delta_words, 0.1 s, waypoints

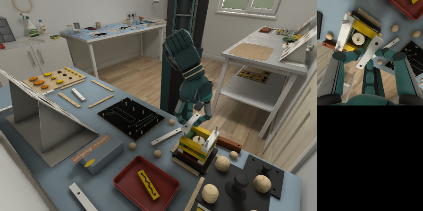R 117 355 417, 0 100 0, -80 0 59, 26, tips 0 -23 152, 18 11 151, -17 10 152. Base. Camera 501, 2 58 81, 100 -3 0

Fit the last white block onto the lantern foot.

R down 4 tipaway 0 close 14t500504499i500497499m500496499 B500500501
